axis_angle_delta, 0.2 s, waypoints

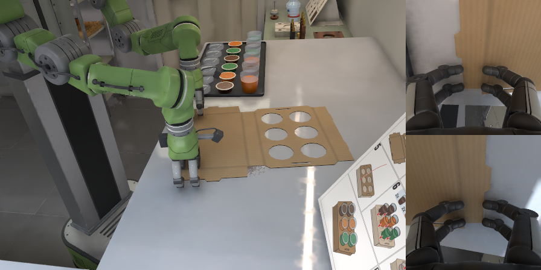R 563 -156 0, -4 9 -100, 50 -86 -10, 29, tips 18 -22 131, 18 23 131, -18 23 131, -18 -22 131. L 413 103 0, 5 -8 -100, 50 -86 10, 30, tips 18 22 130, 18 -24 131, -18 -24 131, -18 22 131. Base. Camera 964 -642 545, -48 67 -56, 85 53 -9

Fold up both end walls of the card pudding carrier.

right position: -3.4 -2.7 -0.3; rotation: -0.02 0.16 -0.99 5.4; gripper: 2.7; thumb: 0.0 0.0 0.0; index: 0.0 -0.4 -0.1; middle: 0.0 -0.4 0.0; ring: 0.0 0.1 0.0
left position: -0.8 -1.7 -0.4; rotation: -0.07 0.02 -1.00 5.1; gripper: 1.4; thumb: 0.0 0.1 0.1; index: 0.0 0.5 0.0; middle: 0.0 0.3 0.2; ring: 0.0 -0.1 0.0
base: 0.0 0.0 0.0
